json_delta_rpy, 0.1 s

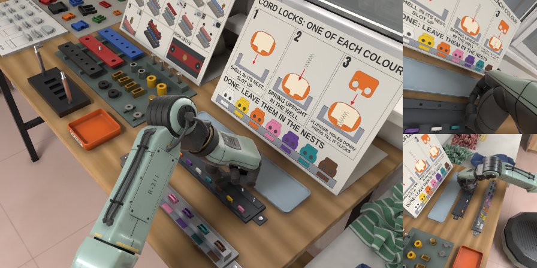R 689 -26 17, 0 0 -100, 66 -75 0, 0, tips 22 47 128, 26 64 131, 8 52 82, -13 50 74. Base. Camera 162 -255 713, 62 36 -70, 49 -87 -1

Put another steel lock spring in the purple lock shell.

{"arm": {"position": {"x": -0.9, "y": 0.8, "z": 5.1}, "rotation": {"roll": 0.0, "pitch": 0.0, "yaw": 0.3}}}
